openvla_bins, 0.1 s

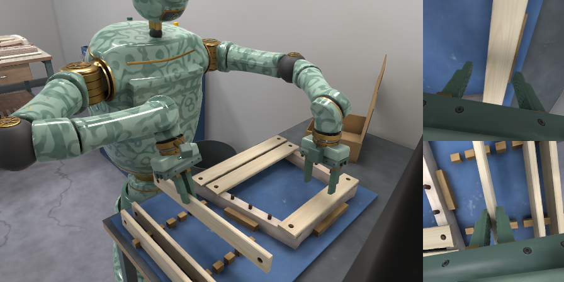R -56 136 741, 28 93 24, -71 37 -60, 11. L 289 113 812, 2 92 40, 59 31 -74, 64. Base. Camera 605, 2 -87 -49

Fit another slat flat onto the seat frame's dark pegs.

135 124 129 137 123 121 0 122 121 128 119 136 129 148 128 128 128
